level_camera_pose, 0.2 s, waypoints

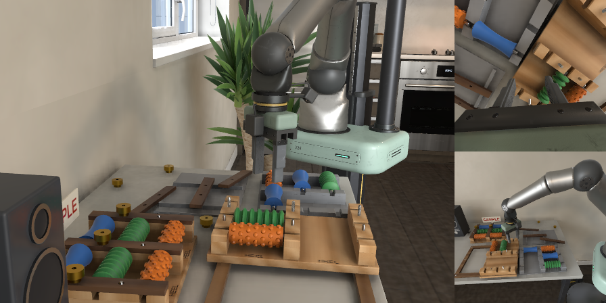R 83 287 936, 0 100 0, 52 0 -86, 53. Base. Camera 409, 0 26 97, 100 -2 0
R521572484500600500552500414053 B500500500

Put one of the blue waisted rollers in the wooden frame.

R524572499500600500588500453053
